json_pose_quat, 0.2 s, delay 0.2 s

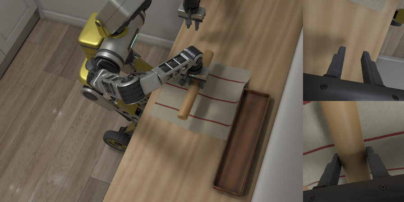R 416 -78 86, 2 -1 -100, -100 4 -2, 45. L 311 196 106, 0 0 -100, -100 4 0, 30. Base. Camera 740 -877 1551, -29 40 -87, 92 36 -14
{"right": {"position": [0.416, -0.078, 0.086], "rotation": [0.005, -0.693, 0.721, -0.009], "gripper": 0.045}, "left": {"position": [0.311, 0.196, 0.106], "rotation": [0.001, 0.692, -0.722, -0.001], "gripper": 0.030}, "base": [0.000, 0.000, 0.000]}

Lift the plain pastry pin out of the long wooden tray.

{"right": {"position": [0.386, -0.071, 0.061], "rotation": [-0.002, -0.692, 0.722, 0.001], "gripper": 0.035}, "left": {"position": [0.311, 0.196, 0.105]}}
